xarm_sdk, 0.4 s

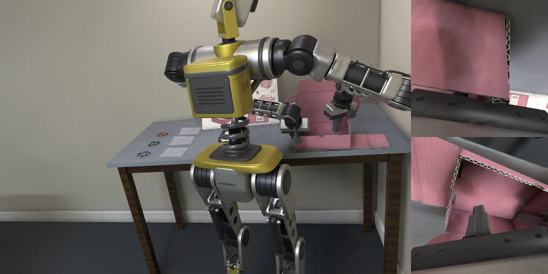R 395 -243 62, 24 24 -94, -71 70 0, 0. L 387 -84 27, 67 13 -73, -17 99 2, 28. Base. Camera -883 -475 571, 77 53 -35, 50 -85 -17
right.set_servo_cartesian([394.7, -242.9, 61.7, -179.9, 19.9, -134.8])
right.set_gripper_position(0)
left.set_servo_cartesian([387.0, -84.3, 27.1, 178.4, 42.9, -171.3])
left.set_gripper_position(217)
base.move(0.0, 0.0, 0.0)

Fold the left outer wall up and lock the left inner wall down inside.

right.set_servo_cartesian([395.7, -243.4, 60.6, -180.0, 19.9, -134.8])
right.set_gripper_position(3)
left.set_servo_cartesian([387.8, -84.6, 26.2, 177.5, 42.9, -172.0])
left.set_gripper_position(206)
base.move(-0.1, 0.0, 0.0)
